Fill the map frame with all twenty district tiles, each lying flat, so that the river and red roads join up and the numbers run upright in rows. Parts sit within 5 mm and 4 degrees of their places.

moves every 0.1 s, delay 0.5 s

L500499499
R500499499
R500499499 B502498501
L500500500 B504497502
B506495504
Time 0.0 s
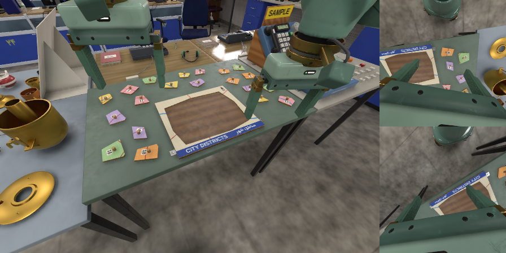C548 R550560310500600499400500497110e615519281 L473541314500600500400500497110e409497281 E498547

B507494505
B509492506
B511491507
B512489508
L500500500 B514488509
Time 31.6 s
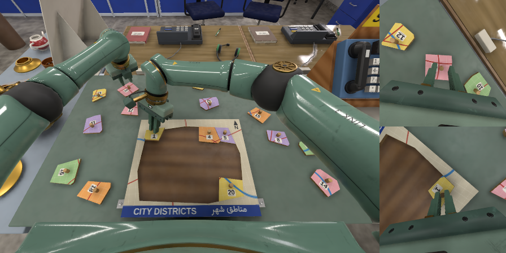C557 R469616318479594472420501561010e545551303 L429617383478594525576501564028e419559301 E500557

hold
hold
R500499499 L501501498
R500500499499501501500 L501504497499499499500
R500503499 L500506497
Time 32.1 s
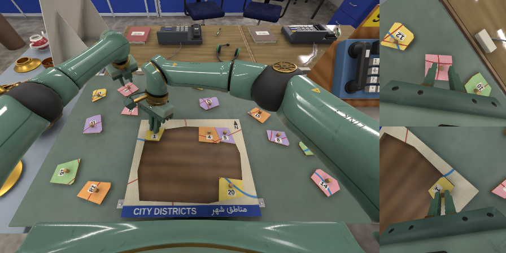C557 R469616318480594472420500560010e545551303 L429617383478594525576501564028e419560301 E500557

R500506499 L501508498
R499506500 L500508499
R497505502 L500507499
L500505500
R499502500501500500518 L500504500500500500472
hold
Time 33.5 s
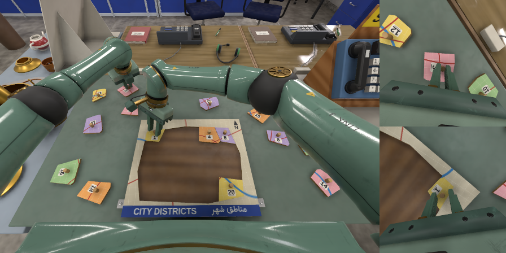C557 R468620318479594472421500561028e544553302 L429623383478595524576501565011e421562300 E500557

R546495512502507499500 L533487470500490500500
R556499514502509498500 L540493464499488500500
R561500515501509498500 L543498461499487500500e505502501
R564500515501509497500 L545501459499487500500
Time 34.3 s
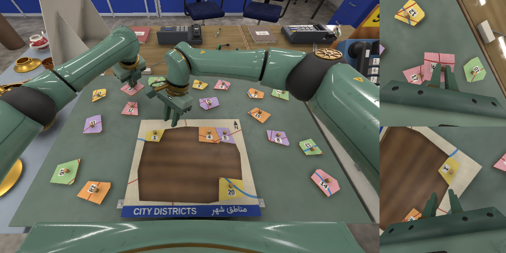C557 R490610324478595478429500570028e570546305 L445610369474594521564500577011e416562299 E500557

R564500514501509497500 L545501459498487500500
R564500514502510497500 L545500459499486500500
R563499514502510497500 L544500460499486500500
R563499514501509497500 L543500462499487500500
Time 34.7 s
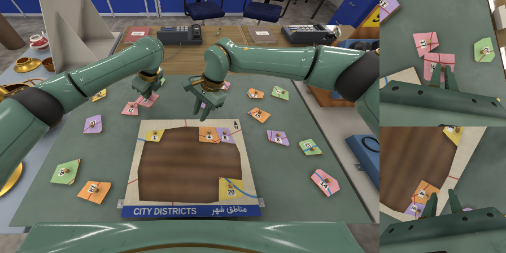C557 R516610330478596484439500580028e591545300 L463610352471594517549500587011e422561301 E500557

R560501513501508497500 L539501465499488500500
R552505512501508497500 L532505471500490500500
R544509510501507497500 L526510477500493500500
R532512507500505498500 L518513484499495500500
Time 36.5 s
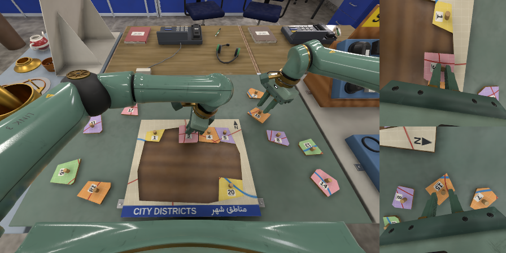C557 R575617344484598494466500594028e616544284 L501617319466594503512501599011e448556304 E500557

R500506500 L502503502
R500504499500499500472 L501501501501500500518
hold
L500500500
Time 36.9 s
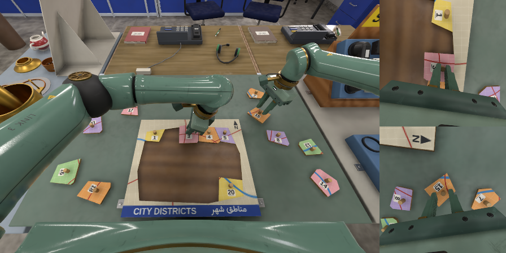C557 R575619344483598494466500594028e615545284 L501618320466594503513501599011e448557304 E500557

hold
R500498500 L500498499
R500489500 L499489499e498496502
R499479498 L498480501
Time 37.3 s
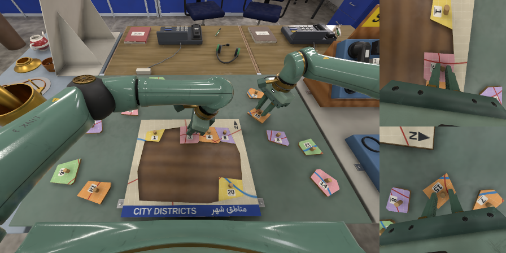C557 R575622344483598493465500594013e615546285 L502620320466594504513501599029e449558304 E500557

R495475492500498500500 L493476508500503501500
R489477484500495501500 L487478516500508502500
R480483473500491501500 L479486530500514503500
R473489463499487500500 L472495542501518504500
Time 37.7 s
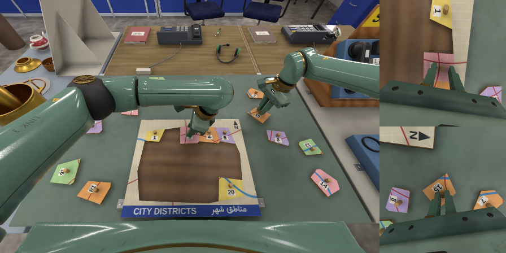C557 R575622344484598493465500594011e615546285 L502620320466594504513500599029e449558304 E500557

R468494455499485500500 L466499550502522505500e481518496
R466498451499484500500 L464499556503524506500
R466500450499483500500 L465499557504525506500
R465500450499482500500 L466499559505525505500
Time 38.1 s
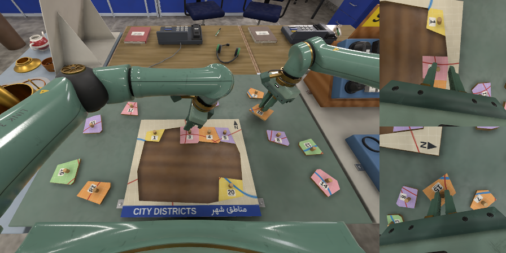C557 R573613341483598494462500593011e617542283 L499611324465594506518501598029e447553305 E500557

R465500450499483501500 L466498559506525504500
R465500450499483501500 L467498559506526504500
R467500453499484501500 L470498557506526504500
R471501458500486500500 L473499554506524504500
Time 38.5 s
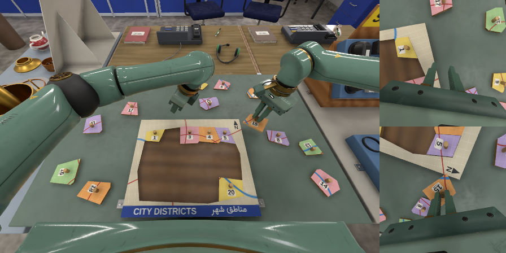C557 R559610321486598490442500581011e620540280 L484610347463591520550502587029e438560304 E500557

R476505465500488500500 L477504547506521503500
R481510472499490500500 L481509540506518502500
R487513480499493500500 L487512530505514501500
R492513488500496501500 L492512521503510501500
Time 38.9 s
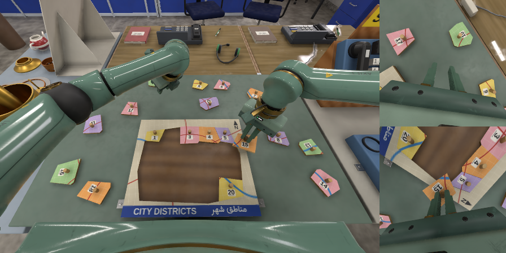C557 R547610303488598487426500567011e618541282 L472610368467588535574501567029e434562303 E500557

R496509494 L496509511502506501500
R499506498 L499506504
R500503499
L501501500
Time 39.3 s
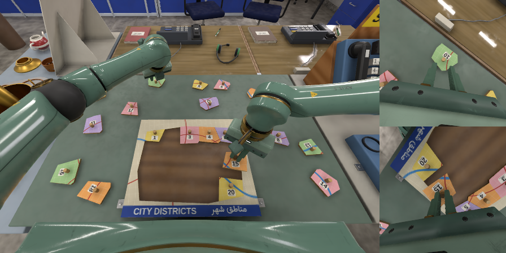C557 R536613288492598484414501552011e611545288 L461613389477584550591501541029e432560303 E500557

R500500500
hold
hold
hold
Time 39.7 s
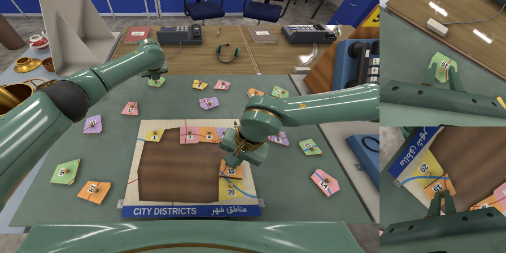C557 R534617285491598484413500550011e610546289 L459617393480583552594501534029e433561303 E500557

R500500499500499499500 L500502499500500499500
R501501500 L500504498
R501505500 L500506499
R501507499 L501507499
R501507498 L501508499
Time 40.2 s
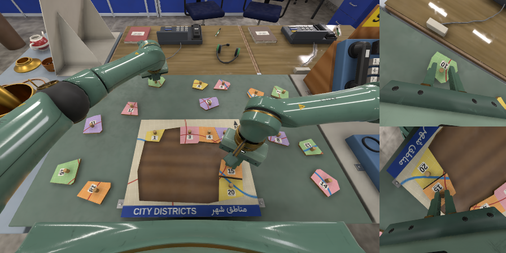C557 R535617286491598484413500550011e610547289 L459617393480582553594501534029e433561303 E500557

R502504497 L500508499
R502502497 L499506499
R501502498500500500518 L500503500500500500471
hold
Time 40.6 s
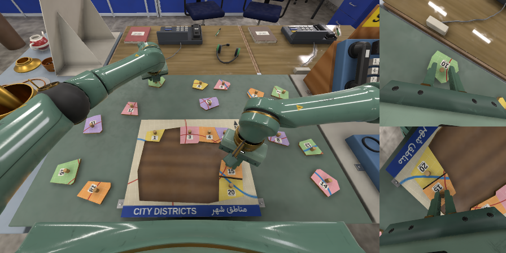C557 R535619286492598484413501549011e610548289 L460619393481583553594500534029e433562303 E500557

hold
hold
R500497500 L500497499
R500489500 L500489499
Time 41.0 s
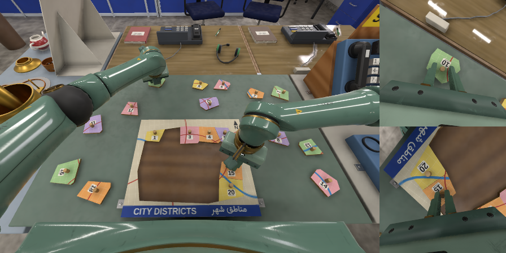C557 R535620285492598485413500549011e610548288 L460622393481583553594500534029e434563302 E500557

R501479500500501500500 L500479498500499500500
R503475505500505500500 L501475493500493500500
R508478511499512500500 L503477487500486499500e499491503
R515487520499521501500 L506482477500476499500e507494503
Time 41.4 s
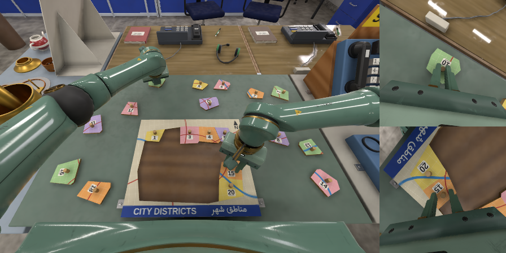C557 R535620285492598484413501549029e610548288 L460622393481583553594500534011e434563302 E500557

R521494529499528501500 L508488467500466500500e518498502
R525498536499534502500 L513494458500459500500
R527500539499537502500 L516498453500455500500
R528500541499538502500 L519500449499454500500
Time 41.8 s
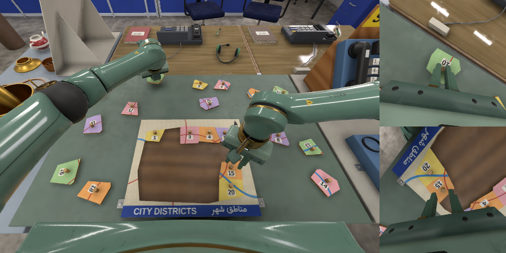C557 R537612287491598485417501556029e613544287 L460613391476583551590500543011e432560303 E500557

R529499543499538502500 L522500446499453500500
R530499543500538502500 L526501444499454500500e537496497
R531500543501538502500 L530501443499454500500e530483501
R533500544501538502500 L534500443499454501500e528472503
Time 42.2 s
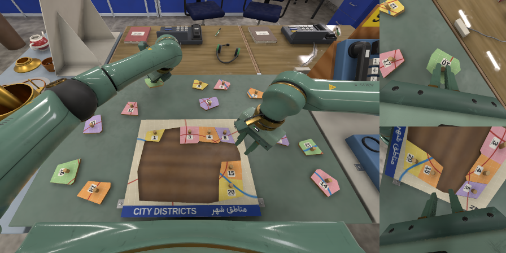C557 R545610299483598488445500584029e620543280 L464610377456583536562499578011e438560303 E500557

R534500545501538502500 L537501444498454500500e526468502
R535499546501538502500 L541500445498453500500e523473500
R535499545502538502500e499500502 L545499447499452499500e516483499
R537499545503538501500 L550500449499452499500e509494499
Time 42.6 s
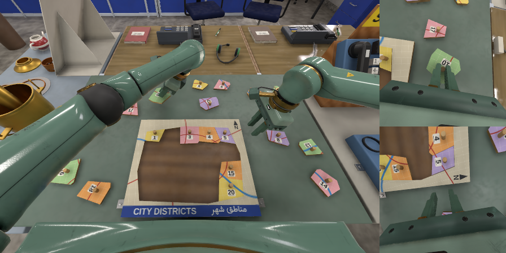C557 R557610317476597498497501600029e625545273 L474610355444583502502499600011e453562302 E500557

R539499545503538501500 L552499452499453499500e502499501
R540500544502538501500 L555500456499454499500e495504501
R541499544503538501500 L557500460499454499500e490513500
R541499542503537500500 L554500467499456499500e488518500
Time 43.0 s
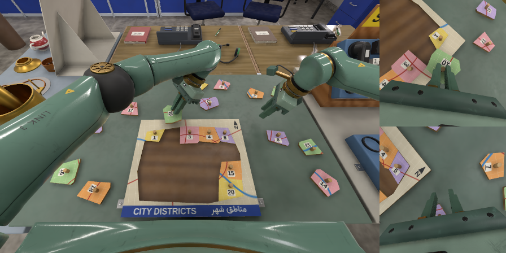C557 R572610336476596512550502586029e627546271 L490610333453582467442499581011e462551303 E500557

R540500538503535500500 L550500473499460499500e487516499
R536504532503531499500 L542503479500467498500
R531508526502526499500 L533507484500474498500
R522511519502520499500 L522511490500482499500
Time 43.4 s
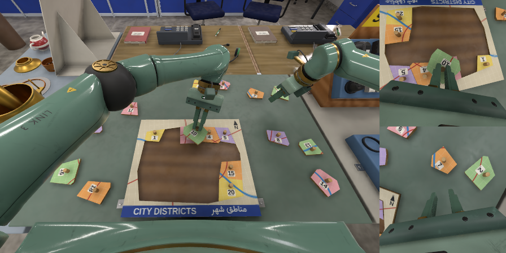C557 R591610357486595527591502541029e624547275 L515610312487582444402499521011e463551302 E500557

R515512514502513499500 L514512495500488499500
R508510508501507498500 L507510497
R502505503501503499500 L502506499
R500502500 L500503499
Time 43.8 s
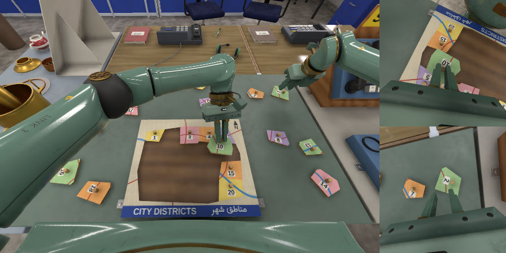C557 R606612370499595532600502496029e617549282 L532612303514582444404499474011e459557302 E500557

R500501500
hold
hold
hold
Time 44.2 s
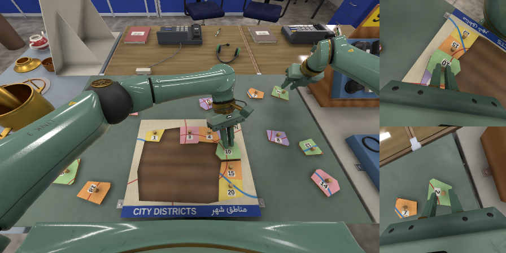C557 R611616374505594533599501483029e614551285 L535616302521581446407499464011e459560301 E500557

R499501499500500499500 L501499499499500499500
R500504499 L501500499
R500506500 L501504499
R500507500 L500507499
R499507500 L501506499
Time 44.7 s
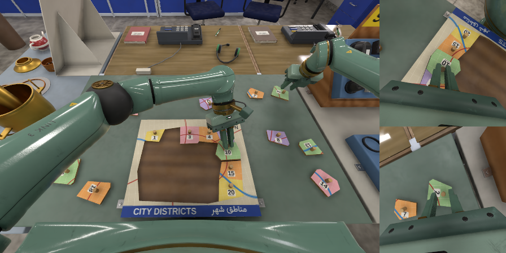C557 R611617374505594534599501483029e614551285 L536616302521581446407499464011e459560301 E500557

R500507499 L502504500
R500505499 L502503499500499500500
R500503499499500500471 L501502499500499500518
hold
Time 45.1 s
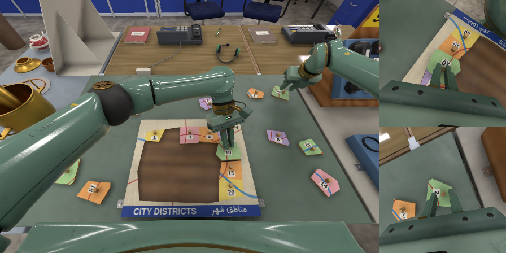C557 R611619374505594533599500483029e613552285 L536617302521581445407500464011e459561301 E500557

R500500500
hold
R500498499 L500498499
R499489499 L499489500
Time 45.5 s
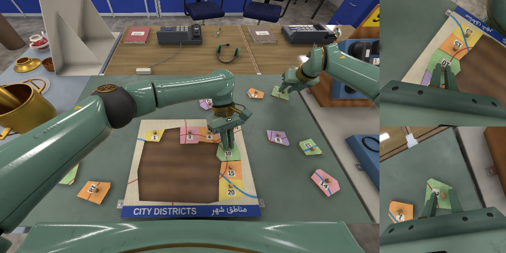C557 R611621374505594534599500483029e612553285 L536619302521581445407500463011e460562300 E500557

R498479499501499499500 L497479500500501500500
R491475497501496500500 L490476499501505500500
R481477494500492500500 L479480498501510500500
R466483489499486500500 L463489498500517500500
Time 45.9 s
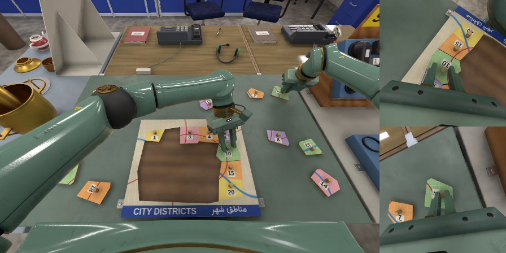C557 R611622374505594533599500483010e612553286 L537619301522581445407500463029e460562300 E500557

R454489485499481500500 L449496499500522501500
R445495481500476500500 L439499500501527501500
R441498479500474501500 L435499502501530501500
R438500477500473501500 L432500504501532501500
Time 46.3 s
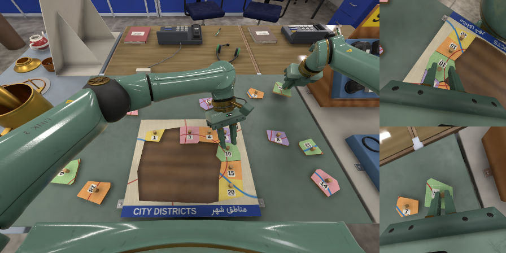C557 R608614374504594534599500487010e614550284 L534612302519581445406500467029e458558302 E500557

R438499477500474501500 L433500506501531501500
R438500476499473500500 L433500508501531500500e466494499
R438500475499473500500 L434499509500531500500e466496497
R438500474500473501500 L435500511500532500500
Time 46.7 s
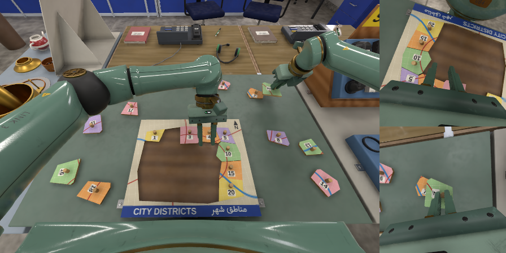C557 R586610366494594533598499521010e618548282 L509610302498583444400501505029e444554305 E500557

R439499474500474501500 L437500512501532500500e467488495
R441499473500473501500 L439500513501532500500e466482493
R441499472500473500500 L440499514501531500500e465482491
R442500472499474500500 L441499515500531500500e463491487
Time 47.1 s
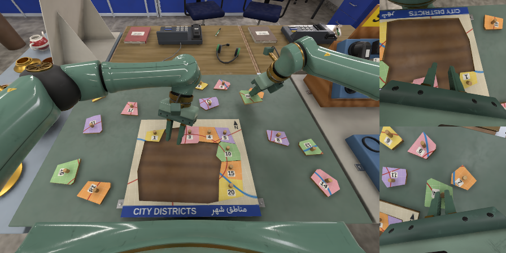C557 R560610356482594528583499556010e615549284 L482610306475584452412501547029e429552305 E500557

R443500472499474500500 L444500516500531499500e461496483
R444499471500473501500 L446500517501532499500
R444499470500473501500 L447499517501532499500
R445499471500474501500 L450500517500531499500
